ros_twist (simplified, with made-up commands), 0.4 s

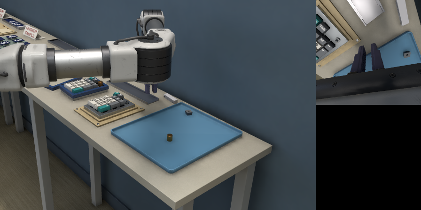R 758 212 74, 1 -1 -100, 99 -14 1, 13. Base. Camera 225 -798 593, 43 78 -45, 88 -47 3

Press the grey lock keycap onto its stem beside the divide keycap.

twist: {linear: {x: 0.082, y: -0.091, z: -0.032}, angular: {x: 0.72, y: -0.09, z: 0.00}}
gripper: {position: 0.026}
cmd_vel: {linear: {x: 0.000, y: 0.000}, angular: {z: 0.000}}
